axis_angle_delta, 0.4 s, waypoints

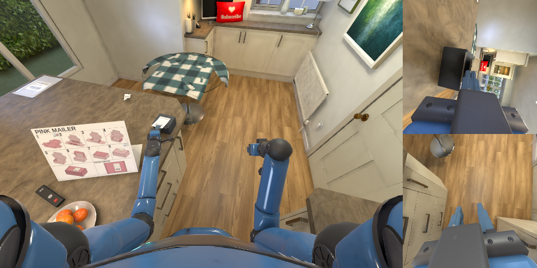R 477 -250 1097, 53 0 -85, 0 -100 0, 35. L 694 269 1009, 96 11 -24, 25 -8 97, 0. Base. Head 0 52. Camera 107 0 1686, 62 0 -78, 0 -100 0

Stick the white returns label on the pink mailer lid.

right position: -0.1 0.0 0.0
left position: -2.7 -1.2 7.0; rotation: 0.01 -1.00 0.04 1.0; gripper: 0.0
base: 0.0 0.0 0.0
